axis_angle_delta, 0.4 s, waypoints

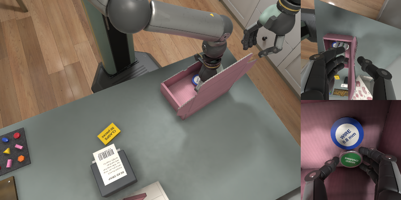R 562 81 23, 22 0 -98, 3 100 1, 55, tips 0 -37 145, 23 27 144, 0 36 147, -23 28 146. L 598 187 249, 2 -20 -98, 100 0 2, 29, tips 0 24 145, 23 -23 146, 0 -22 146, -23 -23 147. Base. Camera 769 -356 835, -34 24 -91, 58 81 0

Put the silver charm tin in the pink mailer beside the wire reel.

right position: -0.4 -0.1 2.8; rotation: -0.95 -0.27 -0.11 0.3; gripper: 6.9; thumb: 0.0 -0.8 0.0; index: 0.0 1.4 0.2; middle: 0.0 0.8 0.0; ring: 0.0 1.2 0.0
left position: 0.1 0.0 0.0; gripper: 3.0; thumb: 0.0 0.0 0.0; index: 0.0 0.0 0.0; middle: 0.0 0.0 0.0; ring: 0.0 0.0 0.0
base: 0.0 0.0 0.0
